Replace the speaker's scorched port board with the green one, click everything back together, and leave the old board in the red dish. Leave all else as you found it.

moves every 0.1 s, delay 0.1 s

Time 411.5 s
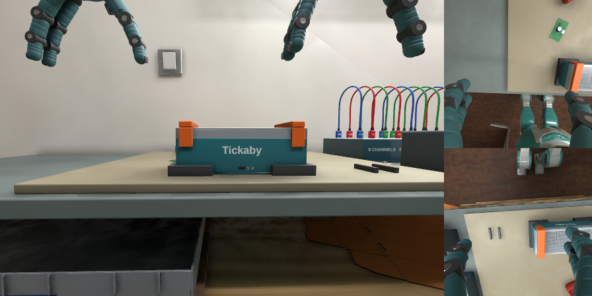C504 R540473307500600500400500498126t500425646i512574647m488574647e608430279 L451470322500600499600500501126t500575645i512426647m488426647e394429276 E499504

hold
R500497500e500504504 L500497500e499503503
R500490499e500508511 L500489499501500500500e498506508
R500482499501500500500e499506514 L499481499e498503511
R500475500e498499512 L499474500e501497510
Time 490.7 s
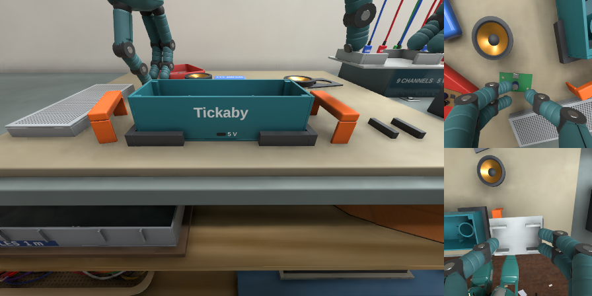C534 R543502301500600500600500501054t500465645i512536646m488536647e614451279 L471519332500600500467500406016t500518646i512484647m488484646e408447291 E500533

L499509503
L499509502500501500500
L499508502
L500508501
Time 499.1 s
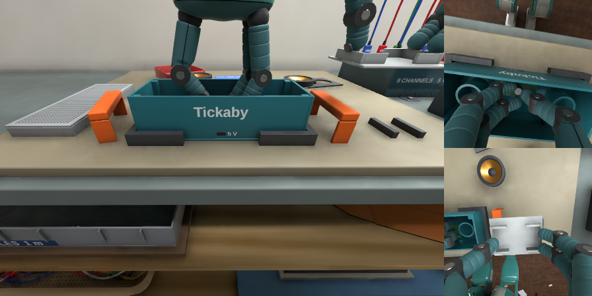C534 R543502301500600500600500501054t500465645i512536646m488536647e614451279 L500522302497600498401497490001t500512646i512490647m488499645e448414285 E500533

L500499500t500502500i500498500m500497500
L500497500t500503500i500497500m500496500
L500484500t500504500i500496500m500495500
L500470500t500511499i500489499m500483501
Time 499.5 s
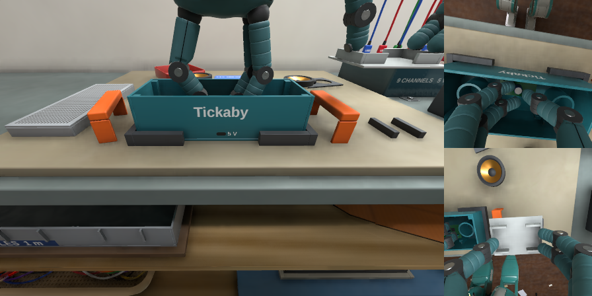C534 R543502301500600500600500501054t500465645i512536646m488536647e614451279 L500519302497600498401497490007t500516646i512487647m488495645e447412284 E500533

L499459502500503500500t500518500i500482500m500475502
L500457505500508500500t500524500i500477500m500470502
L501470510500520500500t500521500i500478500m500474501
L502487516500531500500m500483500
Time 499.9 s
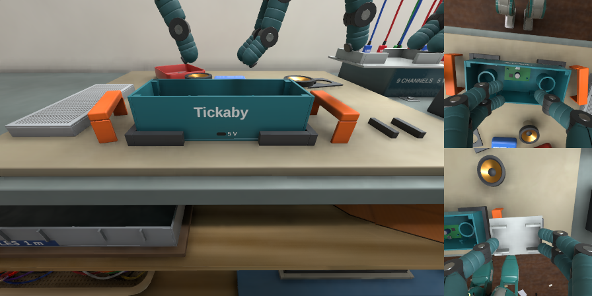C534 R543502301500600500600500501054t500465645i512536646m488536647e614451279 L501503304497600498400497504057t500539646i512464647m488466647e441407280 E500533

L502500519500536500500
L502504520501537500500t500502500
L501505520501538500500m500498500
L501505519501538500500
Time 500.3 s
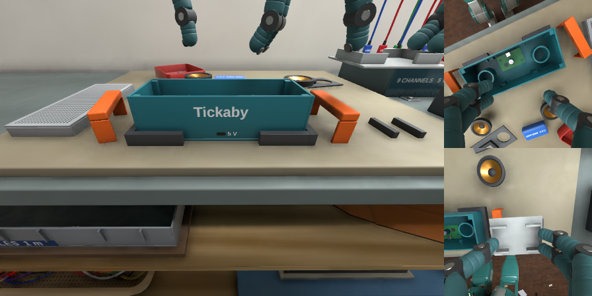C534 R543502301500600500600500501054t500465645i512536646m488536647e614451279 L501504312496600500417497555071t500545646i512457647m488457647e439415286 E500533

L502505519500537500500e501514509
R498500500 L502505519500537500500
R487500499502500500500 L502505519501538500500
R473500499504500501500 L502506519501538499500
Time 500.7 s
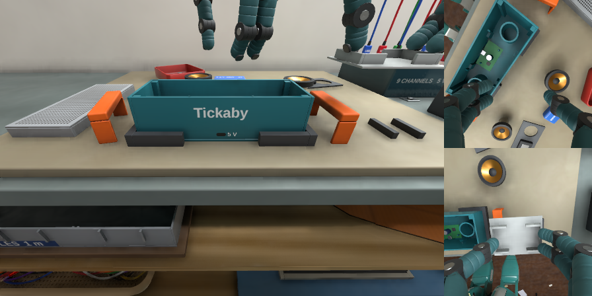C534 R541502301500600501600500501054t500465645i512536646m488536647e612452280 L502506320497600502459497591071t500545646i512457647m488457647e439422290 E500533

R460499498506500502500 L501505520500538500500
R454499498508500502500 L501505520500537500500
R451499498509500502500e460496524 L502505519500537500500
R451499497508500502500e458495522 L502505519500538500500
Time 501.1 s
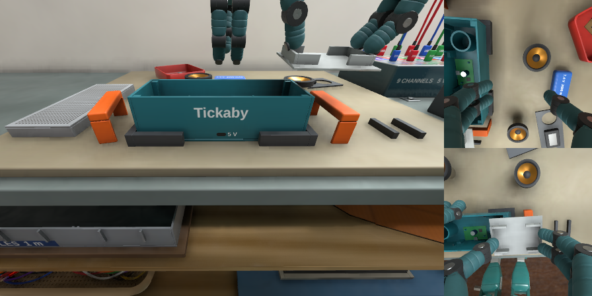C534 R522502301498599512600502502054t500465645i512536646m488536647e598451290 L503508328498600502512498599071t500545646i512457647m488457647e439429293 E500533

R452499497508500502500e456495519 L502505519500538500500
R454501498508500502500 L502506519500538500500
R465505499506500502500 L501505520500538500500
R478510499504500502500 L502506519499537500500
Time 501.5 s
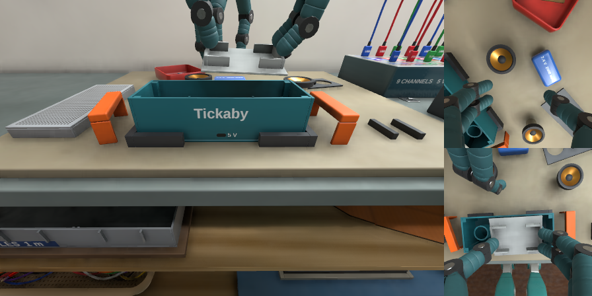C534 R503503300496597523600504502054t500465645i512536646m488536647e580451297 L503511337499600502563499577071t500545646i512457647m488457647e441437296 E500533

R490507499 L502505519499537500500
L502505520500538500500
L502505520500538499500
L501507518500536500500
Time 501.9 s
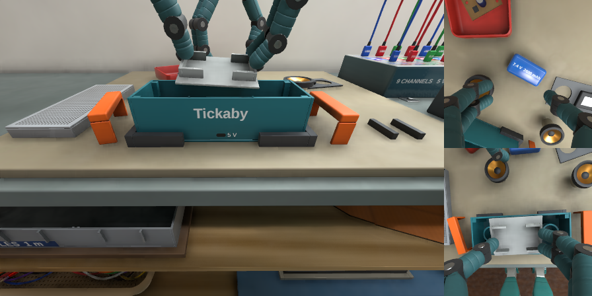C534 R501504300494597525600505502054t500465645i512536646m488536647e578452298 L504513345500600500595500533071t500545646i512457647m488457647e445444298 E500533

L501510515500529500500
L502513510500520500500
L501509505500510500500
hold
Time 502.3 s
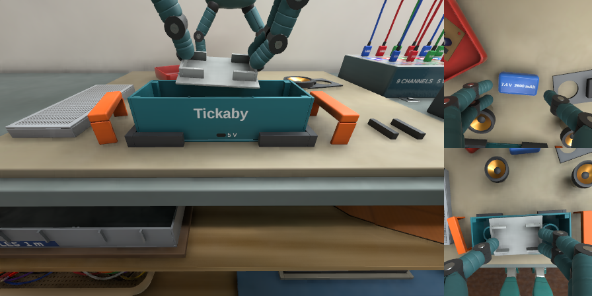C534 R501504300494597525600505502054t500465645i512536646m488536647e578452298 L504518349500600499600500502071t500545646i512457647m488457647e449449299 E500533

R500500500
L500500500
R500501500 L500501500
R501505501 L499507501
R501509501499500499500 L499513501501500499500
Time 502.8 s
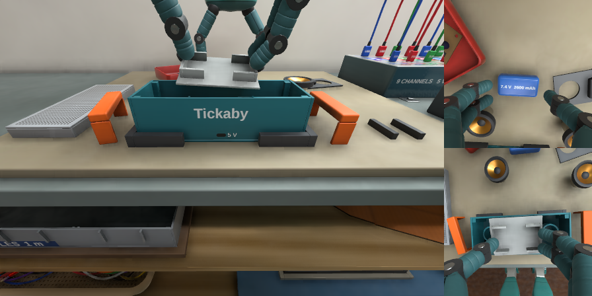C534 R501505300494597525600505502054t500465645i512536646m488536647e578452298 L504519349500600500600500502071t500545646i512457647m488457647e449450299 E500533

R501510499 L500514501
R500508498499500500500 L500510500
R500508499498500500500 L500505500
R501508501495500500500
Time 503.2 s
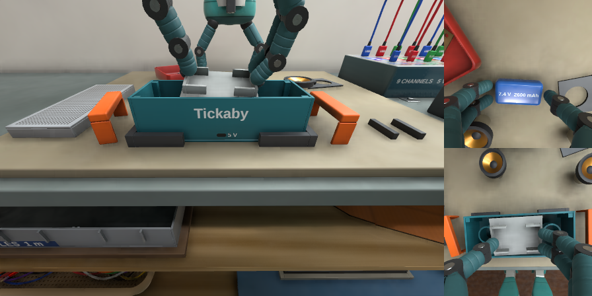C534 R501509299495597522600505502054t500465645i512536646m488536647e578455298 L504523350501600501600499502071t500545646i512457647m488457647e449452299 E500533

R501510503490500501500
R501511506485500502500
R500509506486499502500
R500505504489499502500
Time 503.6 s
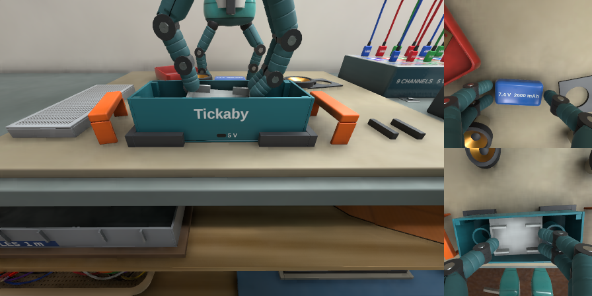C534 R501513301493600504600507501054t500465645i512536646m488536647e580460298 L504523350501600501600499502071t500545646i512457647m488457647e449452299 E500533

R501502501
R502501500498500500500
R501501500500500496500
R499502500500500493500
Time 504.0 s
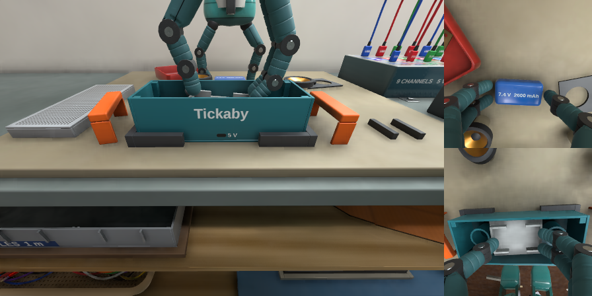C534 R502514301494600499600506501054t500464645i512536646m488536647e580461298 L504523350501600501600499502071t500545646i512457647m488457647e449452299 E500533

R498503500501500494500
R498503500500500496500
R499503500
R500503500500500499500
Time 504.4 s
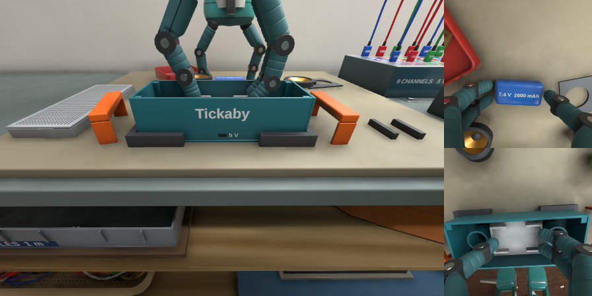C534 R501515301501600499600499501054t500465645i512536646m488536647e576460299 L504523350501600501600499502071t500545646i512457647m488457647e449452299 E500533

hold
R500501500
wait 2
Rt500514497i500491499m500488498 Lt500492500i500508500m500508500
R500500500t500506499i500497500m500495499 Lt500488500i500512500m500512500
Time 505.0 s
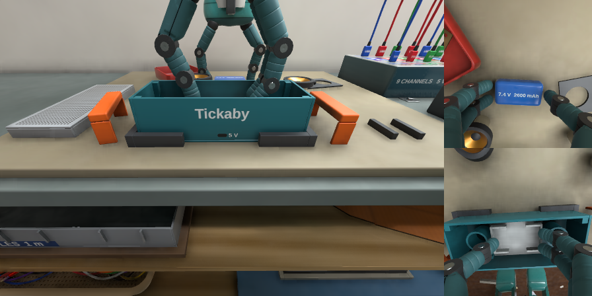C534 R501516301501600499600499501054t500465645i512536646m488536647e576460299 L504523350501600501600499502068t500544646i512458647m488458647e449452299 E500533

Rt500497500i500503500m500502500 Lt500493500
R500498500t500493500i500505500m500505500 Lt500495499i500503499m500503499
R500488500t500492500i500506500m500506500 Lt500487498i500507499m500507499
R501477502500501500500m500504500 Lt500480496i500511498m500511498
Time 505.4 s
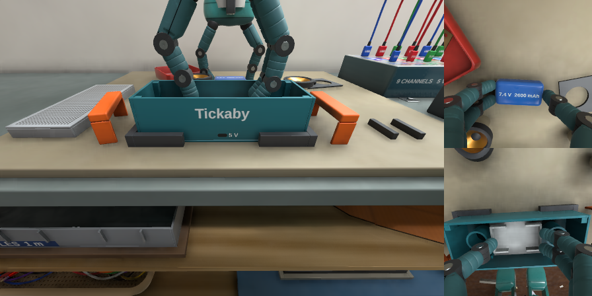C534 R501514301501600499600499501063t500459645i512540646m488539647e576459299 L504523350501600501600499502064t500542646i512461647m488461647e449452299 E500533

R506474508500506500500t500498500i500502500 Lm500512498
R514478517500513500500 Lt500480497i500515498m500515498
R523490528500521500500 Lt500481497
R530500536500527500500 L500500500
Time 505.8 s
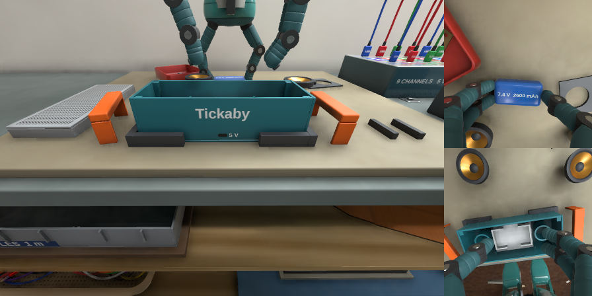C534 R507505308501600499599499483066t500457645i512541646m488541647e580454298 L504523350501600501600499502062t500540645i512461647m488461647e449452299 E500533

R533506539500530500500
R533507540501530500500
R533507540501530499500
R533507539500530499500 L500500500
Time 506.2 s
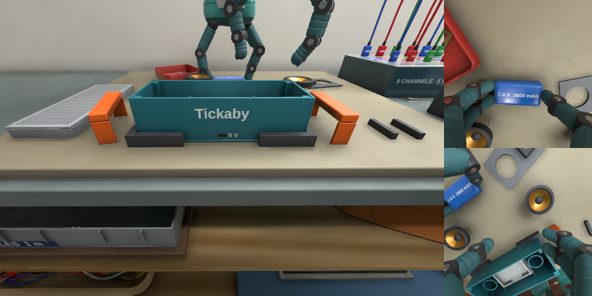C534 R521508325501600499582499442066t500457645i512541646m488541647e589456295 L504523350501600501600499502062t500540645i512461647m488461647e448452299 E500533

R533507539500530500500
R533507540501530500500
R533506540501530500500
R531507537501528500500
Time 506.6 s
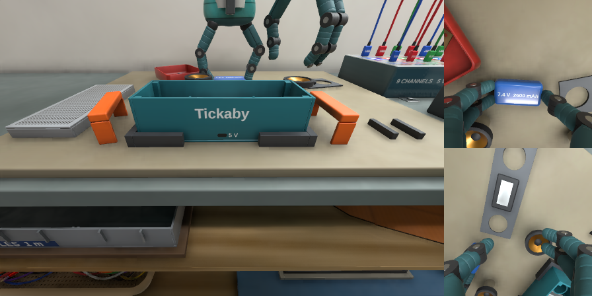C534 R535510342500600499548499412066t500457645i512541646m488541647e591457294 L504523350501600501600499502062t500540645i512461647m488461647e449452299 E500533

R524510528501521500500
R515513518501514499500
R507510509501507499500
hold
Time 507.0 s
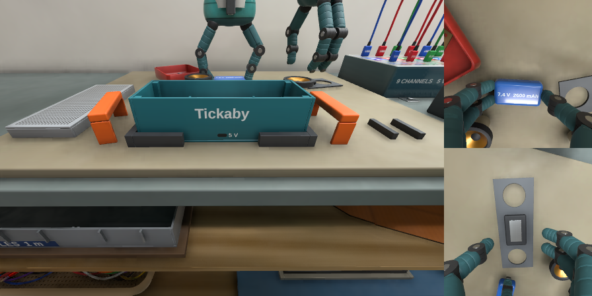C534 R542515351500600500527500404066t500457645i512541646m488541647e591459294 L504523350501600501600499502062t500540645i512461647m488461647e449452299 E500533

hold
hold
R500501499t500504500i500496500m500496500 L500487500
R501502499t500512500i500488500m500488500 L500473499
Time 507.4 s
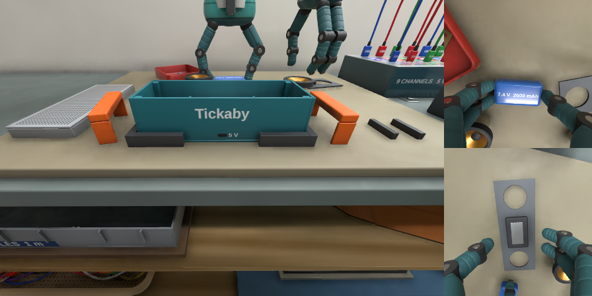C534 R542515351500600500527500404065t500458645i512541646m488540647e591460294 L504522349501600500600499502062t500540645i512461647m488461647e449451299 E500533

R501502499t500512500i500488500m500488500 L500464495
R500502500t500512500i500488500m500488500 L499466488501500500500e490474496
R500503500t500502500i500499500m500498500e500498500 L497475475503500499500
R500503500t500501500i500499500m500498500 L496486462504500498500
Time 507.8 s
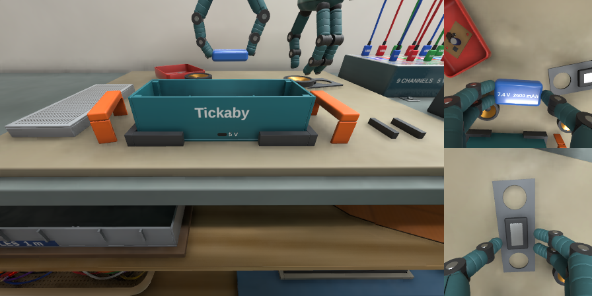C534 R542516351501600500527500404040t500471646i512528646m488528647e591460294 L504508344501600503600499502062t500540645i512461647m488461647e443440297 E500533

R499501500500500501500t500502500i500499500m500498500 L495492453505500498500
Rt500510498i500493499m500492498 L495497448506500498500
R500502500t500505500i500495500m500496500 L495498447506500497500
R500503500t500502500i500499500m500498500 L495498447505501497500
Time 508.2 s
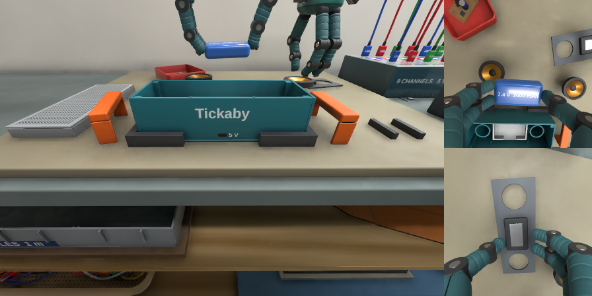C534 R542517351500600500527500404030t500476645i512525646m488523646e591460294 L502506324505599512600495502062t500540645i512461647m488461647e429432293 E500533

R500504500t500507498i500494499m500494499 L495499447505501497500
R500503500t500499500i500499500m500500501 L495500449505500498500e488484490
R501505500m500501501 L497509463503500498500e495492495
R501507500m500503501 L499518481501500499500e500501501
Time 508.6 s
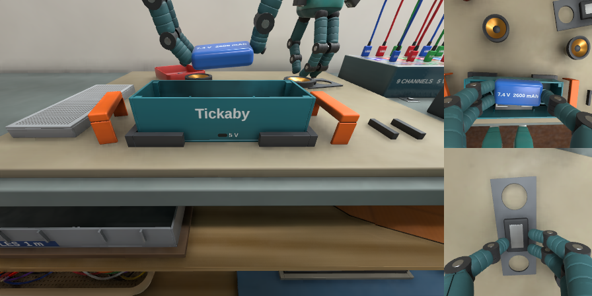C534 R542518351500600500527500404028t500477645i512523646m488522647e591461294 L500507304509598519600491500062t500540645i512461647m488461647e423426289 E500533

R500507500 L500517494
L500507499
hold
hold
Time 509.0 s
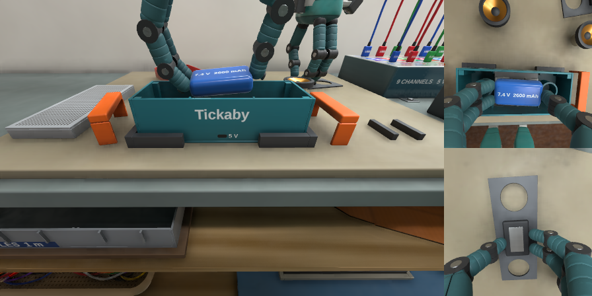C534 R542521351500600500527500404031t500475645i512523646m488523647e591461294 L500511302509598519600491500062t500540645i512461647m488461647e424428290 E500533

Rt500501500i500499500m500496499 L501503498500500501500
Rt500510500i500490500m500488499 L502507497499500501500
Rt500511501i500489501m500488500 L502508498499500501500
Rt500510500i500490500m500495500 L501505500
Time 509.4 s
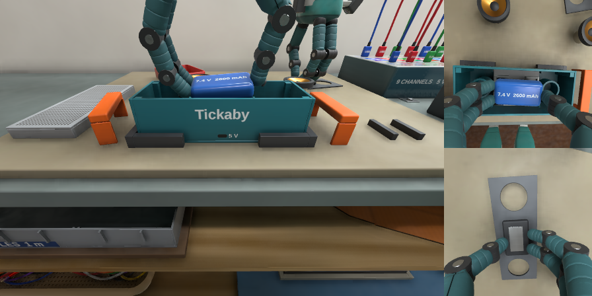C534 R542520351500600500527500404020t500481646i512517647m488517647e591461294 L501514301508598518600492501062t500540645i512461647m488461647e426429291 E500533

Rt500502499i500499499m500498499 L498502500
Rt500507496i500495497m500494497 L497501500500500501500
Rt500513494i500490496m500489496 L499501500500500505500
Rt500518492i500487495m500486494 L502502500500499508500
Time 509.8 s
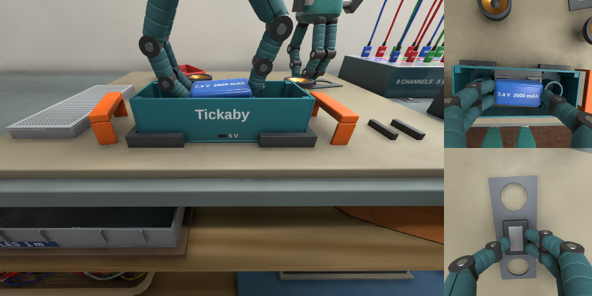C534 R542520351500600500527500404020t500481646i512517647m488517647e592461294 L500515301505598518600495501062t500540645i512461647m488461647e427429291 E500533

L503501499500499507500
L501500498499500503500
Rm500486495 L500501499495500500500
L500502502489500500500
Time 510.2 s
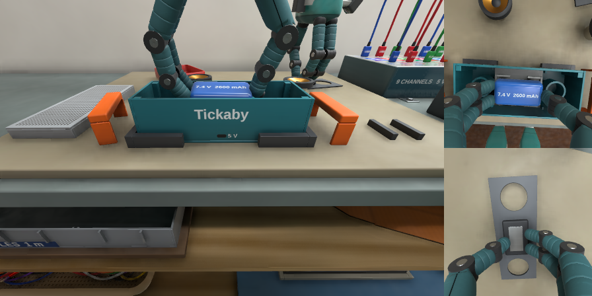C534 R542520351500600500527500404019t500481646i512517647m488517647e591461294 L501515301499599515600501501062t500540645i512461647m488461647e431429292 E500533

L500502504488500500500
L500503503490500500500
L500504502
L500504501498500500500t500482497
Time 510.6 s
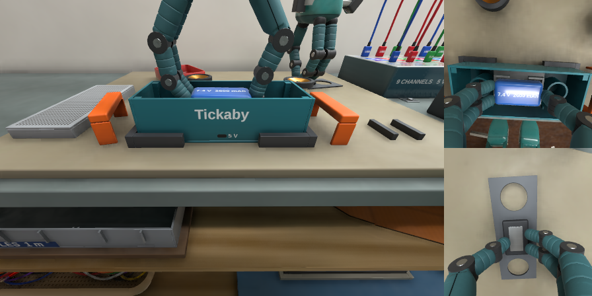C534 R542520351500600500527500404019t500481646i512517647m488517647e591461294 L501517302499600501600501501062t500540645i512461647m488461647e430434294 E500533

hold
L500501500
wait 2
L500500500t500491499i500507499m500508499
R500498500 Lt500499500i500500501m500500501
R500487500 L500499500t500501500i500498500m500498500
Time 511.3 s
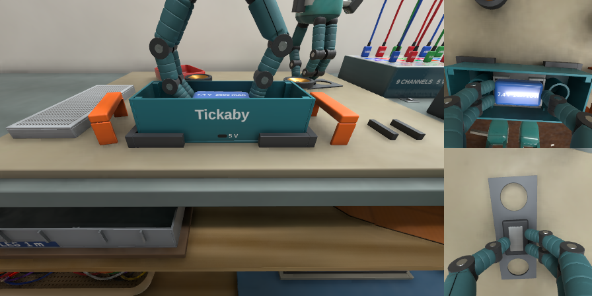C534 R542520351500600500527500404019t500481646i512517647m488517647e591461294 L501517302499600501600501501064t500541645i512460647m488460647e430434294 E500533

R499475499 Lt500503500i500498500m500497500
R494470493500501500500 L500499500t500503500i500497500m500497500
R486473484500502500500 L500498500t500503500
R477482473499504500500 L498490500500499500500i500498500
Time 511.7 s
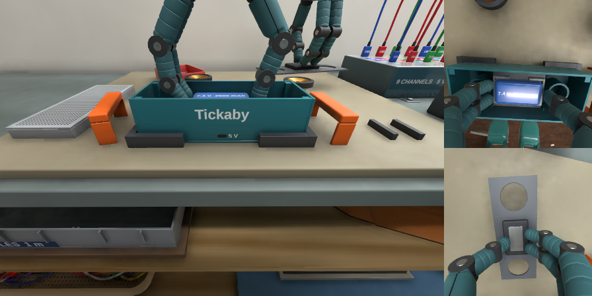C534 R539509347500600500526500403019t500481646i512517647m488517647e592456294 L501517302499600501600501501070t500544645i512457647m488457647e430434294 E500533

R469490464498505500500 L494482500500496500500t500501500
R466494460498506500500 L480479501500487500500m500500499
R465495460498506500500e497499501 L465481502500478500500e466484484
R465495460498506500500e491496504 L455482502500472499500i500500499e458484480
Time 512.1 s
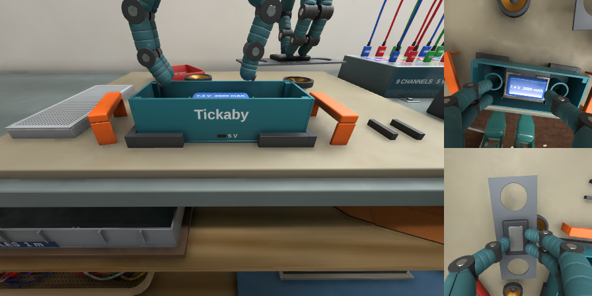C534 R526506331500600498517498402019t500481646i512517647m488517647e590454294 L492508302499600501598501520071t500545645i512456647m488457647e421428290 E500533

R465495460498506500500 L453483501500470499500e455489477
R466494460499506500500 L452482502500469500500e456490474
R466495460498506501500 L453483502499469500500e460491472
R466495460498506501500 L453483502499469500500
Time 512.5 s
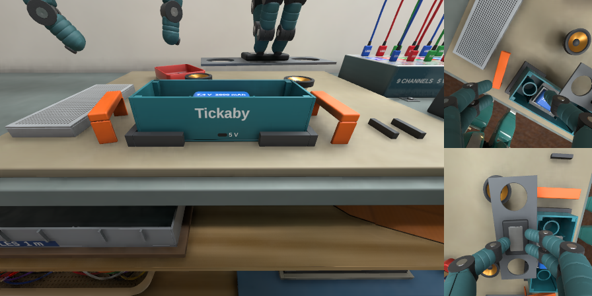C534 R511503314499600497509497400019t500481646i512517647m488517647e584452296 L472501303500600501579500561071t500545645i512456646m488456646e403424279 E500533

R468495462498506500500 L454483502499470500500
R475501470499504500500 L461486502500475500500
R484508481499503500500 L471490501500482500500
R493507491 L485494501500490501500
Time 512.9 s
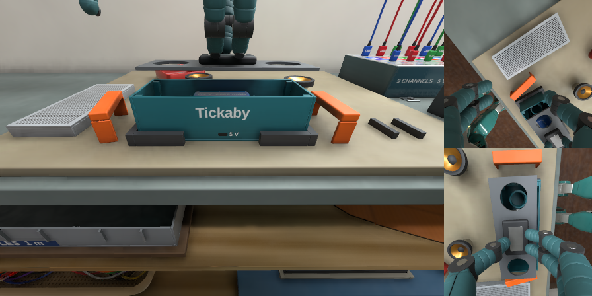C534 R501504301500600496502496400019t500481646i512517647m488517647e576451298 L455494303501600500552499586071t500545645i512456646m488456646e390424267 E500533

hold
hold
hold
R500502501499500501500 L511505509500502500500t500498500i500502500m500502500
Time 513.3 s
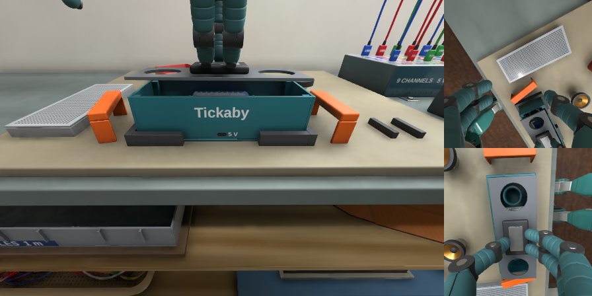C534 R500505300499600495502495400019t500481646i512517647m488517647e575451298 L454494304500600500549500587071t500545645i512456646m488456646e389424267 E500533

R501505502 L523511519499505500500t500490500i500510500m500510500
R502506502 L534516527499507500500t500488500i500512500m500512500e533502531
R502505501 L539517531500508499500t500488500i500512500m500512500e538504532
R500503500 L540518532501508499500t500496500i500503500m500503500e541507531
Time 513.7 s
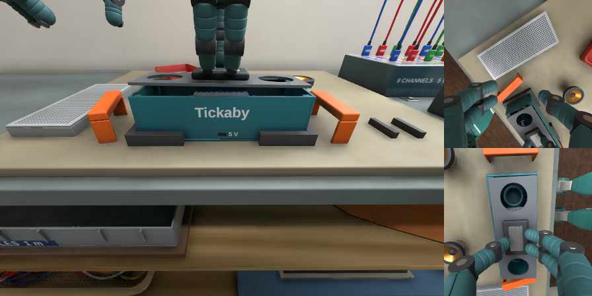C534 R500507301498600494502494400019t500481646i512517647m488517647e576453298 L467500314500600499557501582050t500534645i512467646m488467646e402425279 E500533

R500502500 L539518532501508500500t500495499i500504499m500504499
R501501501501500500500 L539519532500508500500t500497500i500503500m500503500
R502501501 L538518531500508500500t500495500i500504500m500504500
R501502500503500499500 L533515526501507499500i500504501m500504501
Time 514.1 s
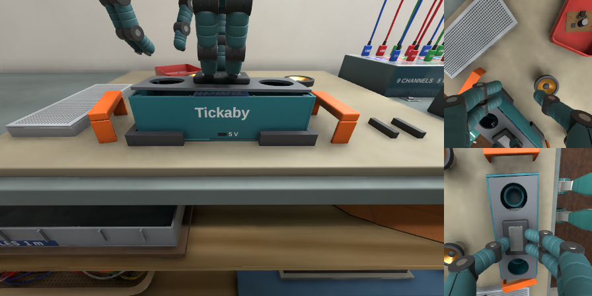C534 R501507301498600495502495400019t500481646i512518647m488517647e576453298 L483508328499600499566501575041t500529645i512471646m488471646e420431291 E500533

R499503499505500499500 L525511520501506499500t500495499i500504500m500504500
L513506512t500499500i500502500m500502500
R499501499501500499500
hold
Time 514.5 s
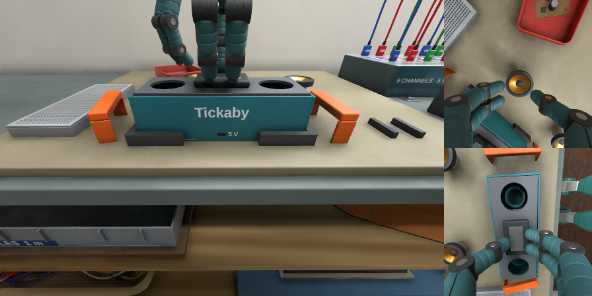C534 R501508301500600500502500400019t500481645i512518647m488518647e576452298 L490511333500600500570500571035t500526645i512474646m488474646e428435294 E500533

hold
hold
hold
Rt500515494i500488495m500487495 L500507500
R500500500t500506497i500496497m500495497 L500513501
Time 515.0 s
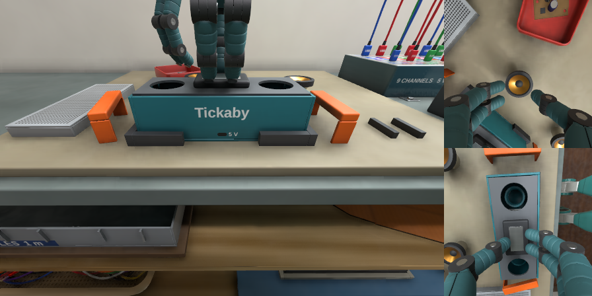C534 R501508300500600500502500400019t500481645i512518647m488518647e575452299 L490512333500600500570500571036t500527645i512474646m488474646e428435294 E500533

Rt500495499i500505499m500505499 L500514500
R500497500t500492500i500508500m500508500 L500510500
R502489502t500491501i500509501m500509500 L500506500
R507484506t500495501i500505501m500505500
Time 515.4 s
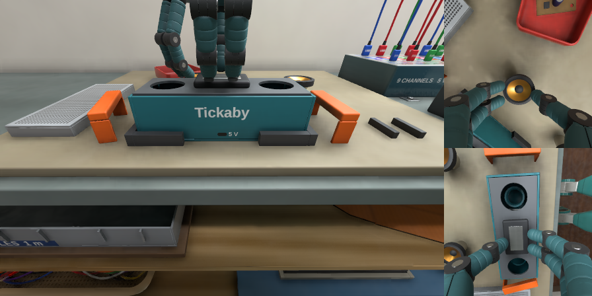C534 R501506301500600500502500400032t500474645i512524646m488524647e576451298 L490516333500600500570500571036t500527645i512474646m488474646e428438295 E500533

R520491516i500502500
R532501527500499500500
R539507533
R540508534
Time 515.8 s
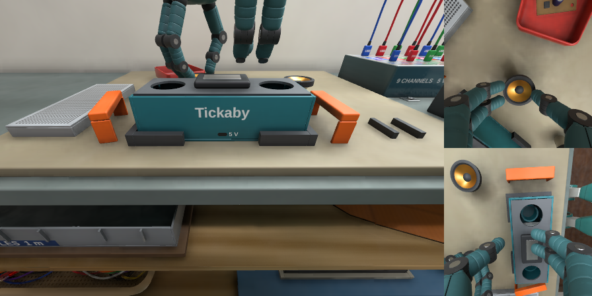C534 R512505311500600499503499400036t500473646i512526647m488526646e586452296 L490517333500600500570500571036t500527645i512474646m488474646e428438295 E500533

R540509534
R539508533
R534507528 Lt500501501
R525505521501500500500
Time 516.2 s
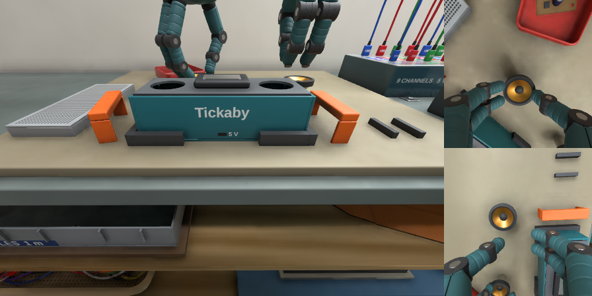C534 R529508324500600499503499400036t500473646i512526647m488526646e596454292 L490516333500600500570500571036t500527645i512474646m488474646e428438295 E500533

R513503511
R504501504 Lt500499500
hold
hold
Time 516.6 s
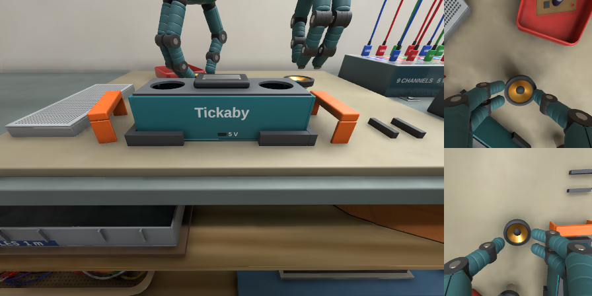C534 R532509327500600500503500400036t500473646i512526647m488526646e598455291 L490516333500600500570500571037t500528646i512474646m488474646e428438295 E500533

hold
R500506500500500499500 L499501500t500490499i500508500m500508500
R500513500 Lt500487499i500512500m500512500
R500514500 Lt500496499i500502500m500501500
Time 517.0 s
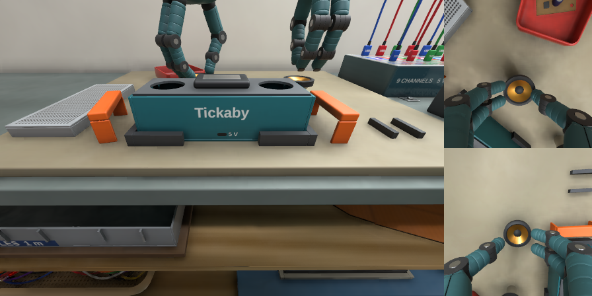C534 R532512327501600500502500400036t500473646i512526647m488526646e597456291 L490516334500600500570500571028t500523646i512478647m488478647e428437295 E500533

R500511500 Lt500493498i500505498m500505498
L500503500t500492497i500506498
Lt500491497m500506498
Li500507498m500507498
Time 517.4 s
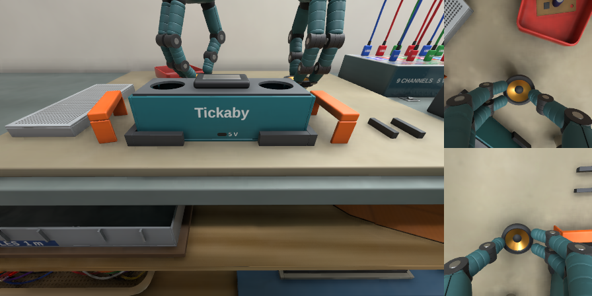C534 R532514327501600500502500400036t500473646i512526647m488526646e597458291 L490516333500600500570500571028t500523646i512478647m488478647e428437295 E500533

Lt500490497i500508498m500508498
Lt500489496
R500501500 Lt500488496i500509497m500509497
hold
Lt500486495i500511497m500510497
R500500500
Lt500484494i500512496m500512496
Rt500505500i500496500m500496500 L500501500
Rt500512500i500488500m500488500 L500491500t500483494i500513496m500513496
Rt500506498i500496499m500496499 L499481498500499500500t500482493i500514495
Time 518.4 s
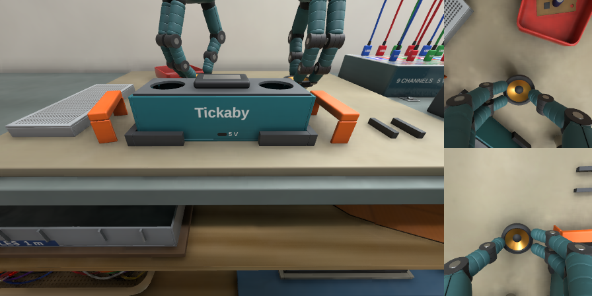C534 R532514327501600500502500400032t500475646i512524647m488524646e598457291 L490516333500600500570500571028t500523645i512478647m488478647e428437295 E500533

Rt500512495i500491497m500491497 L499474489501493500500t500481493i500515495m500514495
Rt500519491i500485494m500486494 L498476478500485500500
Rt500521491i500484494m500484494e500501500 L496479467500477500500t500479492i500516495m500516495e488474486
Re500496500 L495482459500471501500
